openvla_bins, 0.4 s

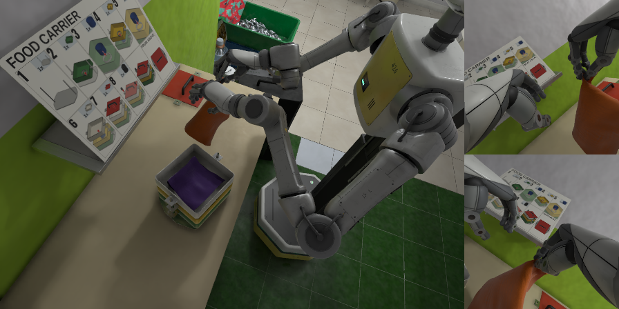R -40 -258 927, -65 45 61, -76 -46 -46, 0, tips 18 44 134, 25 56 136, 6 60 134, -11 51 131. L -84 -163 856, -48 19 86, 65 73 21, 39, tips 14 -24 134, 25 -78 135, 7 -79 135, -11 -79 132. Base. Camera 1817, 14 -54 -83

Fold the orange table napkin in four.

128 128 128 128 128 128 0 128 129 128 128 128 128 128 128 128 128 128 128 127 155 110 122 124 127 97 128 128 128 128 128 128 128 128 128 128 128 128 128 128 128
